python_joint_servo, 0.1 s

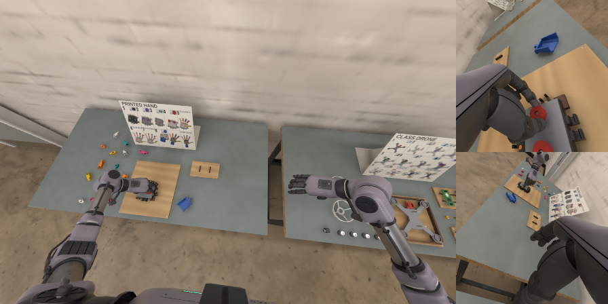R joints -12 55 130 82 -76 -48, 340 -300 299, 0 0 -100, 18 98 0, 96, tips 15 -12 123, 26 105 124, 5 106 125, -16 106 122, -40 102 103. L joints -4 40 67 82 -74 -104, 304 476 49, 1 0 -100, -24 97 0, 9, tips 17 -29 124, 22 -61 125, 5 -45 62, -12 -43 56, -28 -40 51. Torso joints 705. Base. Camera 218 6 944, 39 4 -92, 11 -99 0
right.servo_j([-0.206, 0.951, 2.261, 1.430, -1.332, -0.845])
right.gripper.move(0.096)
right.move_thumb(0.015, -0.012, 0.123)
right.move_index(0.026, 0.105, 0.124)
right.move_middle(0.005, 0.106, 0.125)
right.move_ring(-0.016, 0.106, 0.122)
right.move_little(-0.040, 0.102, 0.103)
left.servo_j([-0.065, 0.694, 1.171, 1.430, -1.292, -1.820])
left.gripper.move(0.009)
left.move_thumb(0.017, -0.029, 0.124)
left.move_index(0.022, -0.061, 0.125)
left.move_middle(0.005, -0.045, 0.062)
left.move_ring(-0.012, -0.043, 0.056)
left.move_little(-0.028, -0.040, 0.051)
torso.move(0.705)
base.move(0.000, 0.000, 0.000)

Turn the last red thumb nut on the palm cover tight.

right.servo_j([-0.210, 0.956, 2.262, 1.433, -1.328, -0.845])
left.servo_j([0.005, 0.663, 1.110, 1.351, -1.422, -1.955])
left.gripper.move(0.000)
left.move_thumb(0.021, -0.068, 0.105)
left.move_index(0.019, -0.026, 0.104)
left.move_ring(-0.012, -0.042, 0.056)
